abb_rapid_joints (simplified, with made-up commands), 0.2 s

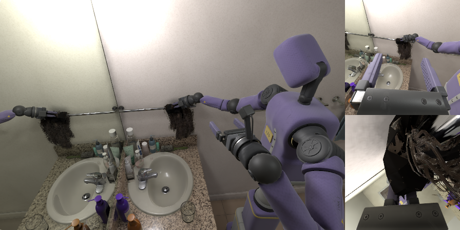R joints 31 40 6 54 -143 34 -80, 474 -488 1263, 80 -33 -50, -32 47 -82, 10. L joints 38 63 0 124 -52 55 -28, 293 116 1575, 29 -95 -7, -95 -29 -8, 68. Torso joints 719. Camera 409 561 1923, 7 -82 -57, -100 -5 -5
T_ROB_R: MoveAbsJ [30.5,40.4,6.2,53.9,-142.8,33.8,-79.6], v10, fine, tool0;
T_ROB_R: g_MoveTo 9.8;
T_ROB_L: MoveAbsJ [37.7,62.9,0.1,124.1,-51.7,55.1,-28.3], v10, fine, tool0;
T_ROB_L: g_MoveTo 68.0;
Set_torso [719.5];

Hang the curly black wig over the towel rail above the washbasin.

T_ROB_R: MoveAbsJ [32.6,40.7,6.4,52.2,-142.1,36.3,-78.2], v50, fine, tool0;
T_ROB_R: g_MoveTo 5.5;
